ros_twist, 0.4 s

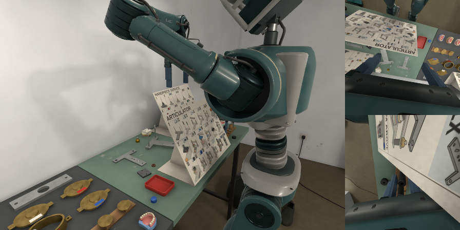R 275 -332 53, -1 -1 -100, 95 32 -2, 27. L 335 61 391, -1 0 -100, 0 100 0, 110. Base. Camera -85 700 510, 54 -78 -32, -82 -57 -1

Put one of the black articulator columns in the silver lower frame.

right_twist: {linear: {x: 0.000, y: 0.000, z: 0.000}, angular: {x: 0.00, y: 0.00, z: 0.00}}
right_gripper: {position: 0.024}
left_twist: {linear: {x: 0.000, y: 0.000, z: 0.000}, angular: {x: 0.00, y: 0.00, z: 0.00}}
left_gripper: {position: 0.110}
cmd_vel: {linear: {x: 0.000, y: 0.000}, angular: {z: 0.000}}
